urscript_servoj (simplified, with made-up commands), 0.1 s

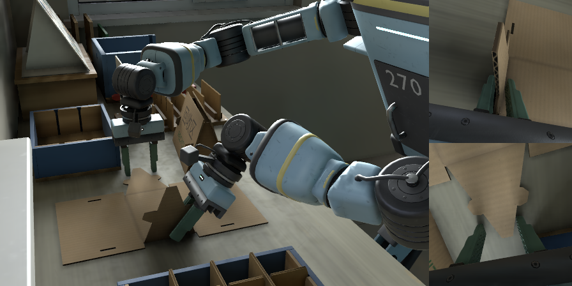R joints 93 43 -71 76 71 -88 124, 585 -335 773, -1 -2 -100, 100 -7 -1, 50. L joints 87 4 -80 83 -160 80 74, 595 -50 781, 64 -4 -77, -6 -100 1, 17. Torso joints 384. Camera 816 655 1268, -36 -85 -40, -92 39 0
right: servoj([1.6238, 0.7516, -1.2409, 1.3200, 1.2430, -1.5279, 2.1671])
right: rq_move(140)
left: servoj([1.5172, 0.0783, -1.3916, 1.4403, -2.7959, 1.3894, 1.2881])
left: rq_move(216)
set_torso([0.384])

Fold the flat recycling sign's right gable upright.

right: servoj([1.6212, 0.7503, -1.2464, 1.3192, 1.2344, -1.5255, 2.1698])
right: rq_move(183)
left: servoj([1.5424, 0.0605, -1.4243, 1.4131, -2.7660, 1.3785, 1.3091])
left: rq_move(255)
